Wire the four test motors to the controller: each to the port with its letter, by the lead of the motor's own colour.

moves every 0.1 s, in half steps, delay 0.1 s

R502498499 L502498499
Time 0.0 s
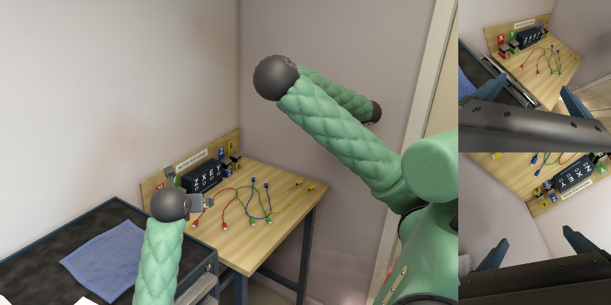C528 R582649582434547558427476436110e531570480 L471659468513556582599489492110e461708328

B501503500
B504512502
B508523503
B512534504
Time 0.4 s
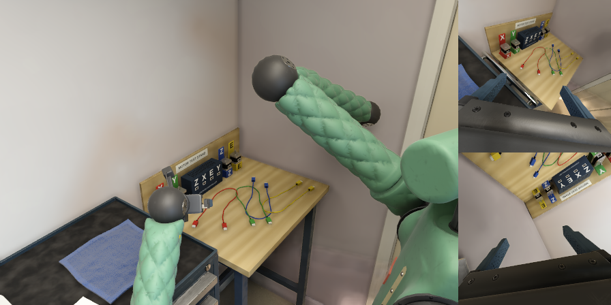C528 R580650581433547558427476436110e529570478 L469659466512557581599490493110e460708326

B515544506
B517552507
B519558508
B519560509
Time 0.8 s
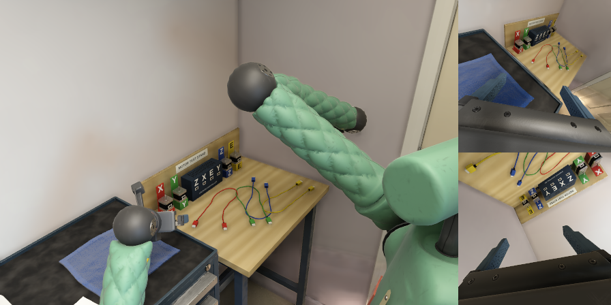C528 R561649563433547557428476435110e515570462 L452659447511556582599489494110e448709308

B520560509
B520558508
B517552508
B515546507
